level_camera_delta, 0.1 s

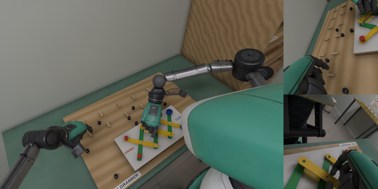R 66 655 399, 1 100 -2, -25 -1 -97, 6, tips 18 32 107, 18 60 108, 7 45 63, -10 43 56, -22 42 51. L -212 616 322, 0 100 0, -34 0 -94, 65, tips 17 7 124, 15 -101 125, 6 -43 74, -10 -40 66, -21 -39 59. Base. Camera 1502, 1 73 68, 100 -2 0

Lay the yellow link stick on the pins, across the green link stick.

R500500500500500500494t500505497i501494497m500500500r500499501l500500500 L500500500500500500507t498505499i501496499m500499499r500500500l500499499 B500500500
